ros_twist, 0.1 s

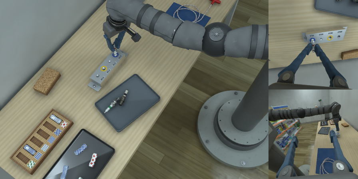R 352 -240 309, 35 92 -16, 93 -36 -4, 124. L 733 -14 94, 19 -8 -98, 75 66 9, 9. Camera 589 689 990, 6 -49 -87, -100 -2 -5

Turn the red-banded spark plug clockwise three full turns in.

right_twist: {linear: {x: 0.000, y: 0.000, z: 0.000}, angular: {x: 0.00, y: 0.00, z: 0.00}}
right_gripper: {position: 0.124}
left_twist: {linear: {x: 0.000, y: 0.000, z: 0.000}, angular: {x: 0.39, y: -0.13, z: -1.97}}
left_gripper: {position: 0.000}
